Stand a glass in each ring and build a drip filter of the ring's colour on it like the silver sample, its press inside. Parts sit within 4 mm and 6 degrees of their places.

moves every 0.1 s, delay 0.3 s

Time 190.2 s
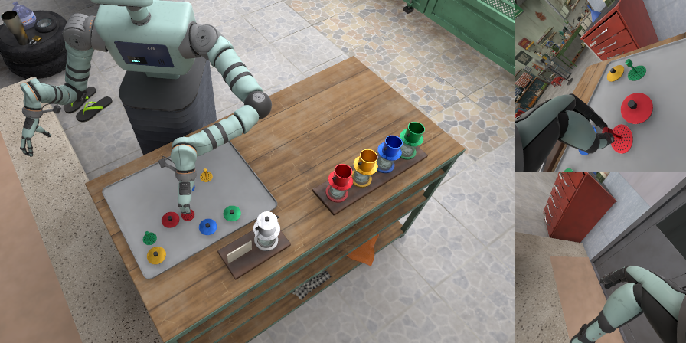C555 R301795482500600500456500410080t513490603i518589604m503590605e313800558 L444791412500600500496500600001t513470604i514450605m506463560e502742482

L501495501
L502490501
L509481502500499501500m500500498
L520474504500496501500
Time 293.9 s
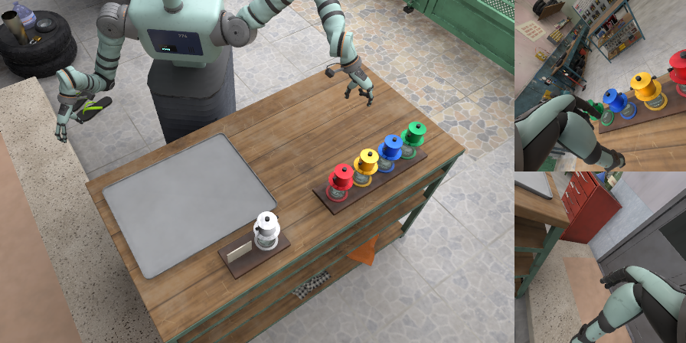C555 R327795498500600500456500410080t513490603i518589604m503590605e339800574 L585742487500600500412500547042t513498605i513424605m506463562e542679567

done
